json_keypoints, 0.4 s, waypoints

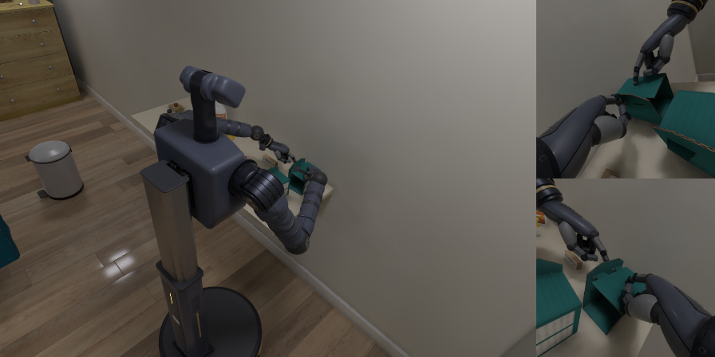R 595 -47 967, 10 39 -92, 90 36 25, 0, tips 33 78 95, 28 111 121, 5 40 64, -10 37 59, -22 38 54. L 609 110 973, 9 -21 -97, -72 66 -21, 0, tips 33 -78 94, 29 -109 122, 5 -40 64, -10 -38 59, -22 -37 55. Base. Camera -491 -709 2008, 59 49 -64, 68 -73 6
{"right": {"points": [583.0, -93.3, 1077.2, 586.1, -50.7, 964.6, 604.0, -43.5, 969.6], "thumb": [32.9, 78.3, 94.6], "index": [28.4, 110.6, 120.9], "middle": [5.4, 39.9, 64.1], "ring": [-9.8, 37.4, 58.6], "little": [-22.0, 37.9, 54.0]}, "left": {"points": [598.0, 134.9, 1090.1, 602.1, 116.5, 971.2, 616.6, 103.3, 975.4], "thumb": [33.1, -78.1, 94.3], "index": [28.6, -109.3, 121.6], "middle": [5.3, -39.8, 63.7], "ring": [-9.7, -37.8, 58.8], "little": [-22.1, -37.4, 54.5]}, "base": [0.0, 0.0, 0.000]}

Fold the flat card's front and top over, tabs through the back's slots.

{"right": {"points": [583.5, -93.1, 1073.1, 586.1, -50.7, 960.4, 604.1, -43.4, 965.3], "thumb": [32.8, 78.4, 95.0], "index": [28.5, 109.8, 121.0], "middle": [5.4, 39.9, 64.0], "ring": [-9.9, 37.4, 58.6], "little": [-21.8, 38.0, 54.0]}, "left": {"points": [598.5, 134.1, 1089.9, 602.5, 115.7, 971.0, 617.0, 102.6, 975.2], "thumb": [32.8, -78.1, 95.0], "index": [28.4, -111.3, 120.9], "middle": [5.3, -39.9, 63.6], "ring": [-9.7, -38.0, 59.0], "little": [-22.2, -37.8, 54.8]}, "base": [0.1, 0.0, 0.000]}
